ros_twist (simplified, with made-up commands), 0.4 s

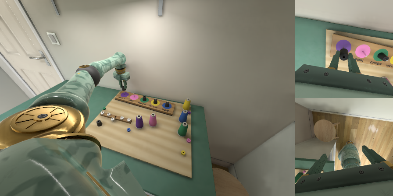R 388 -326 220, 0 0 -100, -65 -76 1, 110. L 450 686 111, 0 -1 -100, 44 -90 0, 25. Base. Head 48 39. Camera 138 64 546, 52 58 -63, 74 -67 0

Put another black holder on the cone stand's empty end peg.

right_twist: {linear: {x: 0.000, y: 0.000, z: 0.000}, angular: {x: 0.00, y: 0.00, z: 0.00}}
right_gripper: {position: 0.110}
left_twist: {linear: {x: 0.001, y: 0.000, z: -0.008}, angular: {x: 0.00, y: 0.00, z: 0.00}}
left_gripper: {position: 0.000}
cmd_vel: {linear: {x: 0.000, y: 0.000}, angular: {z: 0.000}}
head: {pan: 0.00, tilt: 0.00}
